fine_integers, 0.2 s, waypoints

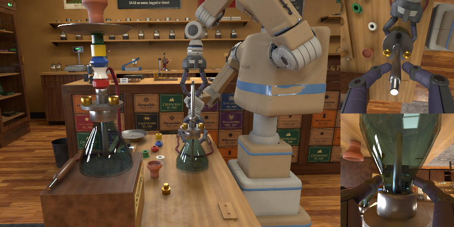R 328 62 120, 16 87 -47, -98 17 0, 50, tips 0 -32 145, 0 34 146. L 326 70 316, 2 0 -100, -99 -11 -2, 17, tips 0 17 145, 0 -17 146. Base. Camera 444 1052 462, -3 -97 -22, -100 3 -1
32796,6184,11981,-13966,16622,8366,4984,0,-3248,14530,0,3396,14626,32611,6961,31582,-23304,20832,-300,1709,0,1658,14500,0,-1710,14611,0,0,0

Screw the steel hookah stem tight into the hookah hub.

32638,6196,11648,-14020,16653,8359,3456,0,69,13326,0,-1448,12425,32636,6957,31624,-23619,20474,-288,1717,0,1667,14498,0,-1694,14595,7,-3,4
